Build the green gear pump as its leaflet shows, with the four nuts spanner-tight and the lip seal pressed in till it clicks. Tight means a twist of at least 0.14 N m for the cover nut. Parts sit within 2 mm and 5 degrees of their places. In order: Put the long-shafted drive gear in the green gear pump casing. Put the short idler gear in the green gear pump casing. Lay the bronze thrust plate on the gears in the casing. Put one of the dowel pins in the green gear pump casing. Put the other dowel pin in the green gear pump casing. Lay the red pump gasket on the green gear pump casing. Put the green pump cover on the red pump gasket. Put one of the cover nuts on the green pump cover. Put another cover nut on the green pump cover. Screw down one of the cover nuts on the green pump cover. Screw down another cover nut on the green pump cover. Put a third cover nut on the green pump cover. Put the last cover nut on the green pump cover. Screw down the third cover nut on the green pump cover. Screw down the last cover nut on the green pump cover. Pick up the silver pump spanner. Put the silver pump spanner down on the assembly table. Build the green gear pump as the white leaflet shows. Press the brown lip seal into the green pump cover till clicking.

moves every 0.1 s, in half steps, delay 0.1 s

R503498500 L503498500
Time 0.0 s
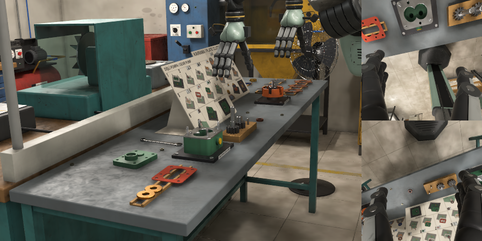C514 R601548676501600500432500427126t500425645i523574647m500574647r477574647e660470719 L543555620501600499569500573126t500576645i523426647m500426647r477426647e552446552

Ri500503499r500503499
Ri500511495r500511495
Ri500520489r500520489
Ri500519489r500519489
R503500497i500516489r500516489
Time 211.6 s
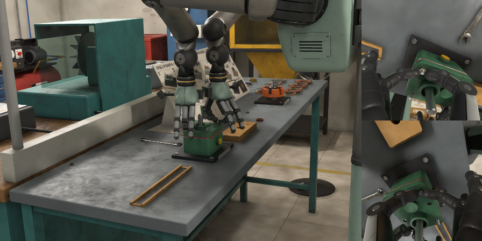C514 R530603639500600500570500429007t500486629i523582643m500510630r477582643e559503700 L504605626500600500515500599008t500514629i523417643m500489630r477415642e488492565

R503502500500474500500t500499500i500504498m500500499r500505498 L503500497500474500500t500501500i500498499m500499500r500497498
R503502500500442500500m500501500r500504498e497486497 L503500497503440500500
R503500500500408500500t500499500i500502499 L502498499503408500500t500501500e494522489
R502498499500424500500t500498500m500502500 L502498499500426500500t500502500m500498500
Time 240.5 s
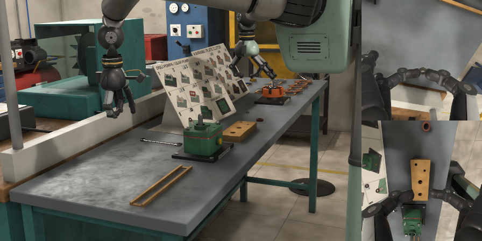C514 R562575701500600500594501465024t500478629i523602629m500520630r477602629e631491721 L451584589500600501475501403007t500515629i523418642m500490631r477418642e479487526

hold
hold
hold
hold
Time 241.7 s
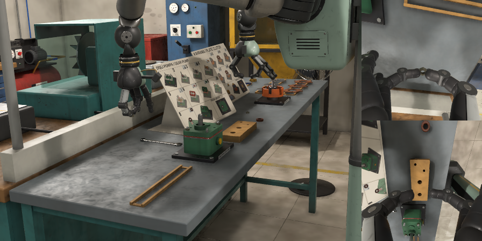C514 R563576701500600500594500465024t500478629i523602629m500520630r477602629e631490721 L465584595500600501462501408007t500515629i523418642m500490631r477418642e479485527

L597500540500528500500e507478553
L597500540500528500500e510470556
L597500537500528500500e510484559
L598500538499528498500
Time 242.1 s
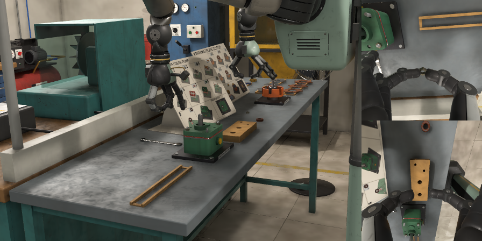C514 R562576701500600500594500465024t500478629i523602629m500520630r477602629e631490721 L487584605500600501442500418007t500515629i523418642m500490631r477418642e481481538

L598500538500528497500
L596504538502528499500
L585512534500526500500
L570532528500520500500t500497499i500500501m500507496r500500501
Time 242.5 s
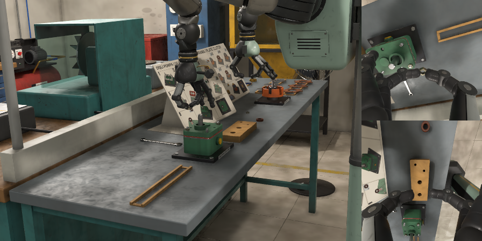C514 R563576701500600500594500465024t500478629i523602629m500520630r477602629e631490721 L508584614500600501427501432007t500515629i523418642m500490631r477418642e483480551

L549550519502514499500e512530550
L525556508
L511552501502504499500
L503530497
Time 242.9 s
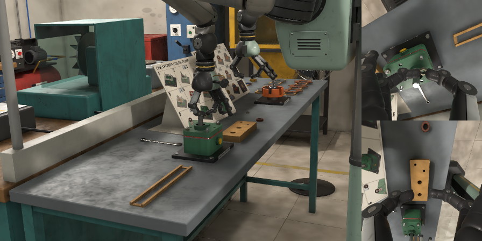C514 R563576701500600500594500465024t500478629i523602629m500520630r477602629e631490721 L519594619500600501419501441006t500515630i523417643m500491631r477417643e486486563

L502510496500500500500
hold
hold
L500498497
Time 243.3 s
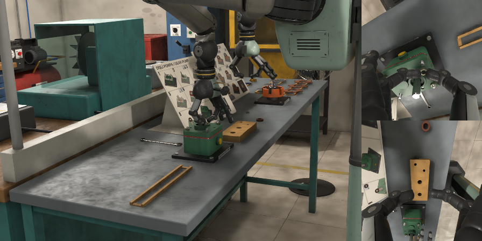C514 R562576701500600500594500465024t500478629i523602629m500520630r477602629e631490721 L520598619501600501419501441006t500516630i523418643m500491630r477418643e486489564

L500502497
L500508497
L503510497
L503510497
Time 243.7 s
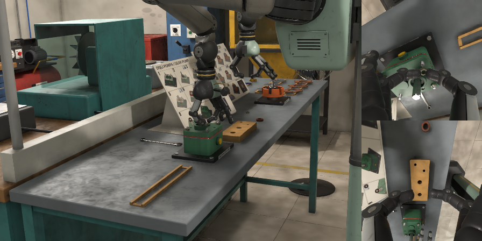C514 R563576701500600500594500465024t500478629i523602629m500520630r477602629e631490721 L520599619501600501419501441006t500516630i523418643m500491630r477418643e486490564

L503510497
L503508497t500495497m500505497
L500506497
L500506497
